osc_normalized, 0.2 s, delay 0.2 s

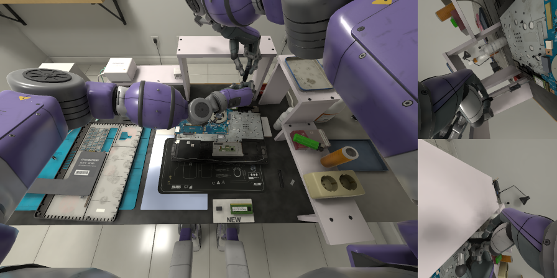R 563 -118 202, -53 -20 -82, 34 -94 2, 7, tips 15 37 124, 23 57 125, 6 61 125, -10 43 56. L 565 -126 143, 95 -29 -14, 29 96 -5, 0, tips 17 -35 106, 19 -55 108, 7 -44 71, -10 -40 63. Base. Head 0 63. Camera 164 0 500, 46 0 -89, 0 -100 0

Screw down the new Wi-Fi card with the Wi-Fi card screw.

[-0.002, -0.007, 0.007, 0.001, 0.005, 0.226, 0.73, -0.002, -0.019, 0.002, 0.000, 0.012, 0.003, 0.000, 0.015, 0.001, 0.000, 0.000, 0.000, 0.000, 0.000, 0.000, 0.000, 0.000, 0.000, 1.00, 0.003, -0.008, -0.004, 0.003, 0.006, -0.003, 0.000, 0.000, 0.000, 0.000, 0.000, 0.000, 0.000, 0.000, 0.000, 0.000, 0.000]
